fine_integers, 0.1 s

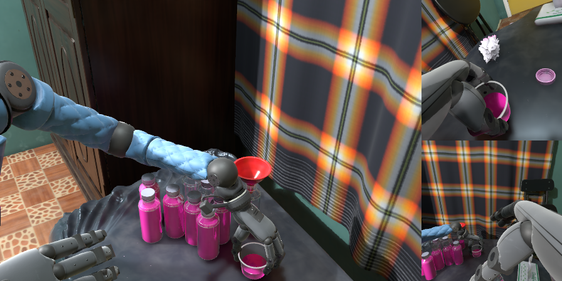R 485 -80 389, -8 75 -66, 84 41 36, 96, tips 17 -13 122, 29 106 123, 6 107 125, -18 107 121. L 692 296 38, -3 -17 -98, -98 21 0, 60, tips 17 -8 124, 27 -82 125, 6 -86 125, -15 -79 121. Camera 747 -378 791, -19 82 -53, 97 23 0
48455,-7972,38933,-11599,-22228,-9453,9600,1685,-1261,12197,2906,10596,12349,560,10688,12460,-1797,10679,12108,69229,29572,3781,18878,-23333,1691,5951,1683,-777,12384,2671,-8170,12507,560,-8585,12470,-1544,-7884,12105

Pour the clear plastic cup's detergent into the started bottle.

48459,-7954,38931,-11600,-22226,-9450,9600,1683,-1259,12197,2905,10593,12350,560,10686,12460,-1797,10676,12109,69230,29578,3780,18877,-23332,1688,4175,1787,-2656,12232,2571,-6965,12355,560,-7945,12365,-1541,-7948,12107
